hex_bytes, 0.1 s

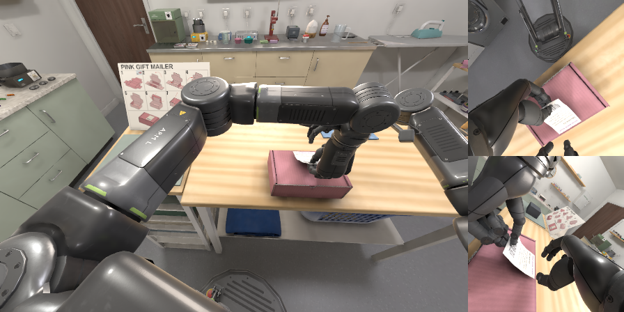R 272 375 402, -33 94 11, -89 -35 30, 34, tips 15 22 124, 24 71 125, 6 71 125, -10 40 66, -22 39 60. L 231 381 321, 7 74 66, 9 -67 74, 0, tips 17 -46 122, 24 -55 125, 8 -55 124, -11 -43 56, -22 -42 51. Base. Head 24 44. Camera 1358, -2 73 68, 100 3 0

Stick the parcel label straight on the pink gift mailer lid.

800800800800800800A548008008008008008008008008008008008008008008008037B082A800800800FFF800800800800800800800800800800800800800800800800800800800800
